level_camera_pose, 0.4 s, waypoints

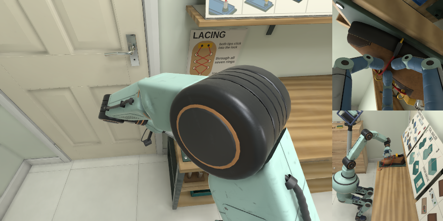R 67 425 335, 88 46 12, -11 -4 99, 16, tips 0 -16 133, 13 8 133, -14 8 133. Base. Head -5 46. Camera 1305, 0 72 70, 100 0 0
R517606334588546512489496599016t500500500i500500500m500500500 B500500500 E500500

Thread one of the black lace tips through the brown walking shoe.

Rt500501500 E499500
